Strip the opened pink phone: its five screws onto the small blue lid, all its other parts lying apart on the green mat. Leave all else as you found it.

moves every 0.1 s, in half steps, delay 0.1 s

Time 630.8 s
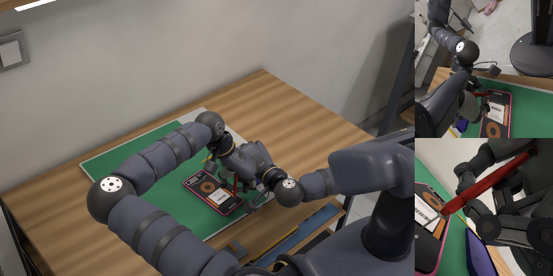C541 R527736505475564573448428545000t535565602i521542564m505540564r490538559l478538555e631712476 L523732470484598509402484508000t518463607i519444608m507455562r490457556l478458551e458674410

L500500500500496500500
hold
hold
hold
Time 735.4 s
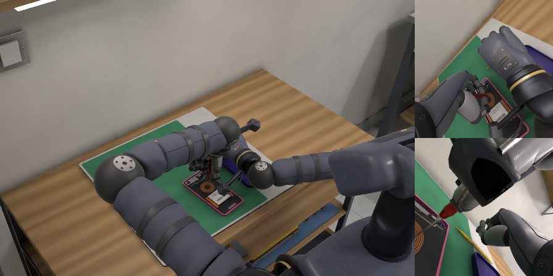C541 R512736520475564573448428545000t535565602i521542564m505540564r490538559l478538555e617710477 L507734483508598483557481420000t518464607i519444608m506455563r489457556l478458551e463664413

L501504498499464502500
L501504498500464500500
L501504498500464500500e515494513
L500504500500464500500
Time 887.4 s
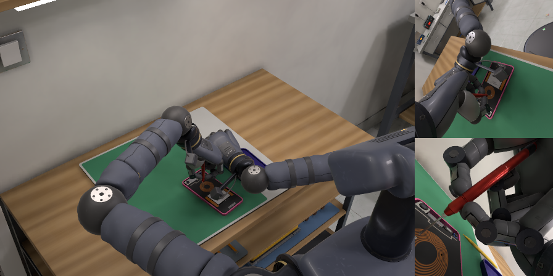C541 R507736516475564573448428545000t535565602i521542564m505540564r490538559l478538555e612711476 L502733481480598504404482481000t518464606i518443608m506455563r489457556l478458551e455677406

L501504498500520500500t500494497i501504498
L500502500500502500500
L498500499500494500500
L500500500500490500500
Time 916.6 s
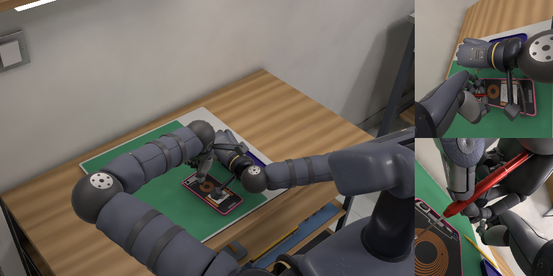C541 R507736516475564573448428545000t535565602i521542564m505540564r490538559l478538555e612711476 L502733479488598482482480404000t518464607i519443608m506455563r489457556l478458551e454665402

L502498501500584500500
L500500500500592500500
L502500501500596500500
L502502501500598500500e509528518
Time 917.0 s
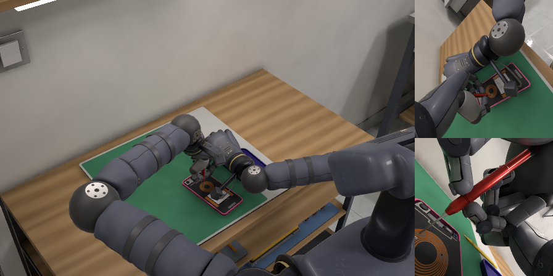C541 R507736516475564573448428545000t535565602i521542564m505540564r490538559l478538555e612711476 L502733480479598493429480433000t518464607i519443608m506455563r489457556l478458551e453670401

L504502501501590498500
L503502500501576498500
L501502498500556500500
L501502498500536500500
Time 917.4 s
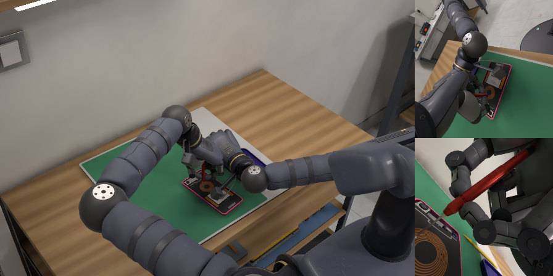C541 R507736516475564573448428545000t535565602i521542564m505540564r490538559l478538555e612711476 L502733481480598506403481487000t518464607i519443608m506455563r489457556l478458551e455676406

L502502501502518501500
L500502500500502503500
L498500499499494502500
L500500500500490500500
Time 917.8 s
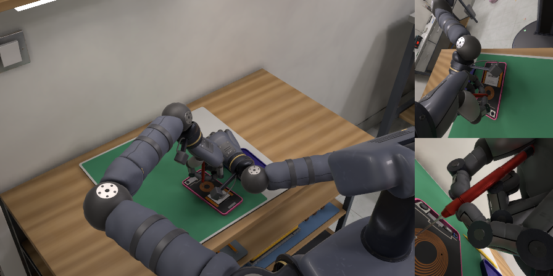C541 R507736516475564573448428545000t535565602i521542564m505540564r490538559l478538555e612711476 L502733481480598508402480497000t518464607i519443608m506455563r489457556l478458551e457678408

L500502500500488500500
L500502500500486500500e497490495
L498502499500486500500
L500502500500488500500
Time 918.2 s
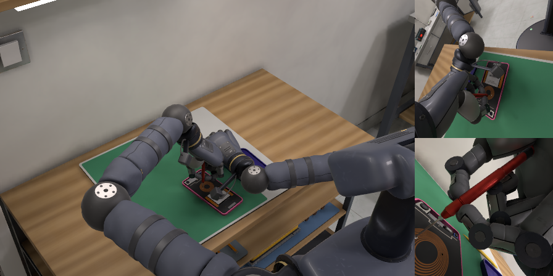C541 R507736516475564573448428545000t535565602i521542564m505540564r490538559l478538555e612711476 L502734481479598507403480488000t518464607i519443608m506455563r489457556l478458551e456677407

L500502500500488500500
L500502500500490500500
L500502500500494500500
hold
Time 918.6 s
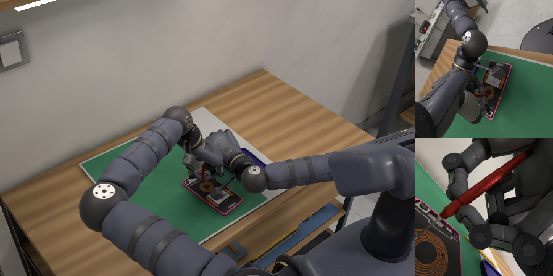C541 R507736516475564573448428545000t535565602i521542564m505540564r490538559l478538555e612711476 L502734481479598505404480480000t518464607i519443608m506455563r489457556l478458551e455676406

hold
hold
hold
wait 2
L500502500500498500500
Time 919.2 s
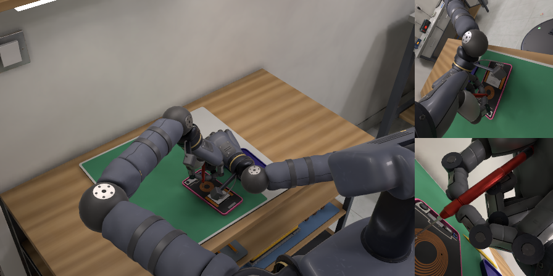C541 R507736516475564573448428545000t535565602i521542564m505540564r490538559l478538555e612711476 L502734481479598505404480480000t518464607i519443608m506455563r489457556l478458551e455676406

L499502502500496500500
L499502502500496500500
hold
Lt501491495i500505498
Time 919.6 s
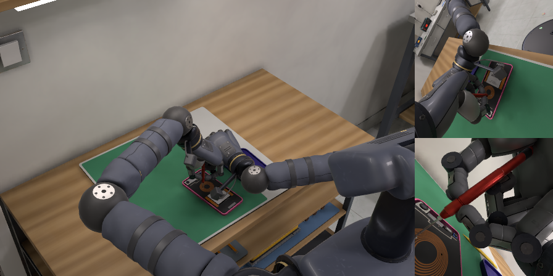C541 R507736516475564573448428545000t535565602i521542564m505540564r490538559l478538555e612711476 L502734481479598504405480478000t518464607i519443608m506455563r489457556l478458551e455676406

hold
hold
hold
hold
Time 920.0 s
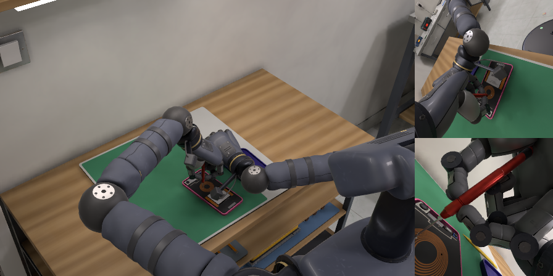C541 R507736516475564573448428545000t535565602i521542564m505540564r490538559l478538555e612711476 L502734481479598504405480477000t518464607i519443608m506455563r489457556l478458551e455676406

L500504500500494500500
L500504500500490500500
L499504502500486500500
L499506502500480500500
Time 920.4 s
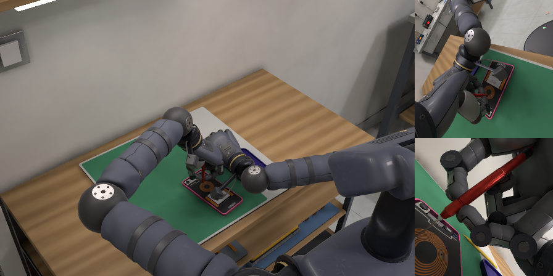C541 R507736516475564573448428545000t535565602i521542564m505540564r490538559l478538555e612711476 L502734481479598503406480474000t518464607i519443608m506455563r489457556l478458551e455676405

L498506499500474500500
L498504499500472500500
L497504500500470500500
L497504500500470500500e495486491
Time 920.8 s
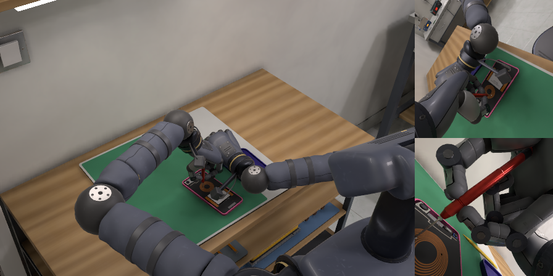C541 R507736516475564573448428545000t535565602i521542564m505540564r490538559l478538555e612711476 L502734481479598499412481457000t518464607i518443608m506455563r489457556l478458551e454675404

L498504499500470500500
L498504499502470501500
L498506499500468500500
L498506499500468500500
